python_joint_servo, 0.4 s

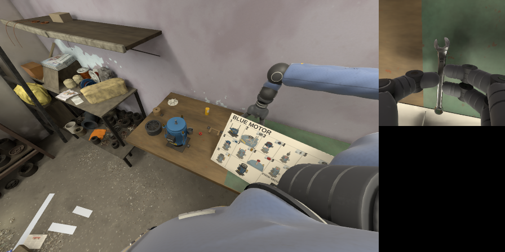R joints 118 85 -130 120 -78 -5 -101, 515 -590 65, 1 0 -100, -72 -69 -1, 4, tips 0 -15 159, 15 12 161, -15 11 161. Torso joints 746. Base. Head -20 49. Camera 127 -36 709, 62 -22 -76, -34 -94 -1
arm.servo_j([2.065, 1.491, -2.274, 2.090, -1.358, -0.080, -1.759])
arm.gripper.move(0.004)
arm.move_thumb(0.000, -0.015, 0.159)
arm.move_index(0.015, 0.012, 0.161)
arm.move_middle(-0.015, 0.011, 0.161)
torso.move(0.746)
base.move(0.000, 0.000, 0.000)
head.move(-0.345, 0.855)

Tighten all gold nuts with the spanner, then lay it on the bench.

arm.servo_j([2.002, 1.522, -2.291, 2.076, -1.301, -0.133, -1.842])
arm.gripper.move(0.000)
arm.move_thumb(0.000, -0.011, 0.156)
arm.move_index(0.015, 0.008, 0.159)
arm.move_middle(-0.015, 0.010, 0.160)
base.move(0.000, 0.000, 0.001)
head.move(-0.343, 0.853)
